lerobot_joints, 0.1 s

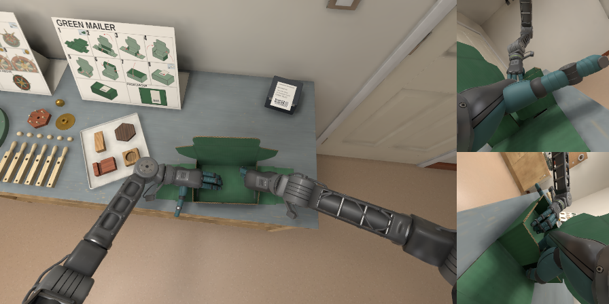R joints 31 49 -78 107 27 -26 -21, 424 -91 840, 48 -2 -88, 8 100 2, 0, tips 15 37 124, 22 49 119, 4 50 113, -13 81 121. L joints 6 23 -27 78 92 -69 -97, 393 82 811, -3 -46 -89, 5 89 -46, 86, tips 123 -3 33, 21 -102 126, 4 -106 125, -13 -102 122. Torso joints 640. Base. Head 0 69. Camera 217 0 1618, 36 0 -93, 0 -100 0
{"right_j1.pos": 30.9, "right_j2.pos": 48.5, "right_j3.pos": -77.6, "right_j4.pos": 107.3, "right_j5.pos": 27.4, "right_j6.pos": -26.0, "right_j7.pos": -21.4, "right_grip.pos": 0, "right_thumb_x.pos": 14.6, "right_thumb_y.pos": 36.6, "right_thumb_z.pos": 124.3, "right_index_x.pos": 22.2, "right_index_y.pos": 49.1, "right_index_z.pos": 118.8, "right_middle_x.pos": 4.2, "right_middle_y.pos": 50.2, "right_middle_z.pos": 113.0, "right_ring_x.pos": -12.7, "right_ring_y.pos": 80.9, "right_ring_z.pos": 121.4, "left_j1.pos": 6.3, "left_j2.pos": 23.1, "left_j3.pos": -26.7, "left_j4.pos": 78.4, "left_j5.pos": 92.2, "left_j6.pos": -69.2, "left_j7.pos": -97.1, "left_grip.pos": 89, "left_thumb_x.pos": 122.6, "left_thumb_y.pos": -3.1, "left_thumb_z.pos": 32.6, "left_index_x.pos": 21.1, "left_index_y.pos": -101.7, "left_index_z.pos": 125.6, "left_middle_x.pos": 4.0, "left_middle_y.pos": -105.9, "left_middle_z.pos": 125.1, "left_ring_x.pos": -12.6, "left_ring_y.pos": -101.7, "left_ring_z.pos": 121.6, "t1.pos": 639.6, "forward.pos": 0.0, "left.pos": 0.0, "turn_left.pos": 0.0, "pan.pos": -0.1, "tilt.pos": 68.7}

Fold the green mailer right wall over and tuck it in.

{"right_j1.pos": 30.9, "right_j2.pos": 48.7, "right_j3.pos": -78.0, "right_j4.pos": 106.9, "right_j5.pos": 28.0, "right_j6.pos": -25.6, "right_j7.pos": -21.5, "right_grip.pos": 0, "right_thumb_x.pos": 22.8, "right_thumb_y.pos": 62.1, "right_thumb_z.pos": 112.8, "right_index_x.pos": 19.6, "right_index_y.pos": 38.8, "right_index_z.pos": 112.8, "right_middle_x.pos": 5.5, "right_middle_y.pos": 40.5, "right_middle_z.pos": 106.7, "right_ring_x.pos": -12.9, "right_ring_y.pos": 80.5, "right_ring_z.pos": 121.2, "left_j1.pos": 7.1, "left_j2.pos": 21.7, "left_j3.pos": -26.7, "left_j4.pos": 74.7, "left_j5.pos": 92.7, "left_j6.pos": -69.4, "left_j7.pos": -100.0, "left_grip.pos": 90, "left_thumb_x.pos": 121.9, "left_thumb_y.pos": -0.9, "left_thumb_z.pos": 31.4, "left_index_x.pos": 21.1, "left_index_y.pos": -103.5, "left_index_z.pos": 125.4, "left_middle_x.pos": 4.1, "left_middle_y.pos": -106.0, "left_middle_z.pos": 125.0, "left_ring_x.pos": -12.5, "left_ring_y.pos": -101.5, "left_ring_z.pos": 121.5, "t1.pos": 638.9, "forward.pos": 0.0, "left.pos": 0.0, "turn_left.pos": 0.0, "pan.pos": 0.1, "tilt.pos": 68.7}
